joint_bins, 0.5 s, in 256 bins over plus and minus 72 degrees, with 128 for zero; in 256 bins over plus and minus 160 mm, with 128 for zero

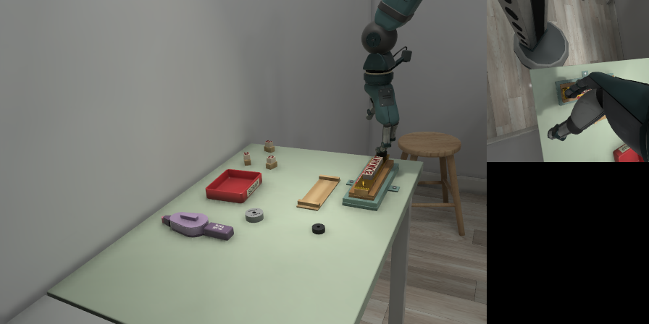R joints 58 30 118 32 -136, 262 -383 96, -13 -58 -80, 16 78 -60, 80, tips 15 -3 124, 20 91 126, 4 94 125. Torso joints 652. Base. Camera 917 449 473, -31 -87 -39, -92 37 -10

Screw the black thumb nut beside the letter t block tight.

131 128 128 128 235 232 128 128 128 129 132 127 129 130 128 128 128 128 128
